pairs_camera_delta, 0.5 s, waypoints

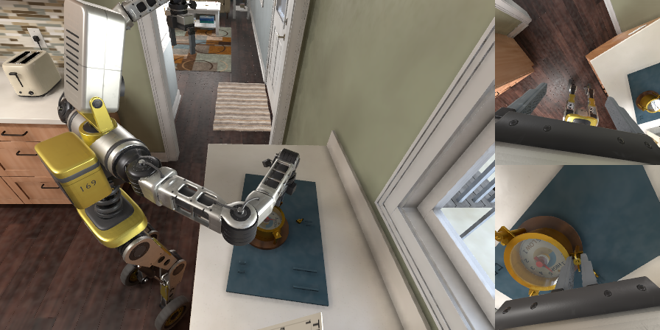R 117 134 954, -6 72 69, 57 -54 62, 14. L -259 -476 1026, -6 72 69, 74 49 -45, 110. Base. Camera 846, 6 -72 -69

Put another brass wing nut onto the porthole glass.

R: position x=+0 y=+0 z=+0 rotation rx=-3.6 ry=+43.3 rz=+41.5 grip=-7 | L: position x=-1 y=+1 z=+1 rotation rx=+0.0 ry=+0.0 rz=+0.1 | base forward=+0 left=+0 turn_left=+0.0
